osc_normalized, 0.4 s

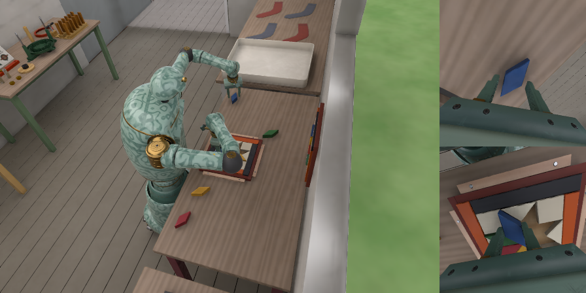R 347 -29 58, 3 -1 -100, 31 95 0, 37. L 437 458 33, 0 0 -100, -100 -8 0, 56. Base. Camera 442 -1083 1242, -6 67 -74, 100 -1 -9

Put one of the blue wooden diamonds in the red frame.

[-0.001, 0.005, -0.086, 0.000, 0.000, 0.000, 0.43, -0.002, 0.002, -0.005, 0.000, 0.000, 0.000, -0.02, 0.000, 0.000, 0.000]
